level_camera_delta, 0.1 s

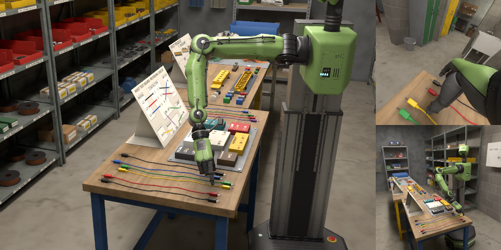R 101 797 1388, 28 96 -3, -11 0 -99, 60, tips 15 -4 124, 16 97 125, 6 44 74, -10 40 66. Base. Camera 1676, 0 40 92, 100 -1 0

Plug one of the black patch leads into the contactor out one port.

R497503513499501489495t500503501i500496501m500500500r500500499 B500500500
